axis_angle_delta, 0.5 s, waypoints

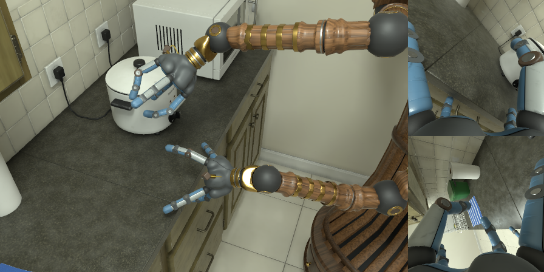R 956 -214 1211, 84 0 -54, -42 64 -64, 39, tips 0 -30 179, 145 0 159, 0 29 179, -146 0 158. L 870 -150 946, 68 -67 -32, 23 -22 95, 195, tips 0 110 179, 146 0 157, -1 -110 178, -146 0 158. Camera 1132 694 1896, -28 -69 -67, -93 38 -1

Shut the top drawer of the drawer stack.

right position: 0.1 -0.2 -0.1; gripper: 3.9; thumb: 0.0 0.0 0.0; index: 0.3 0.0 -0.4; middle: 0.0 0.0 0.0; ring: 0.0 0.0 0.0
left position: -2.7 2.1 1.9; rotation: 0.73 0.56 -0.38 1.1; gripper: 18.6; thumb: 0.0 0.0 0.0; index: 0.0 0.0 0.0; middle: 0.2 1.5 0.6; ring: -0.1 0.0 0.0
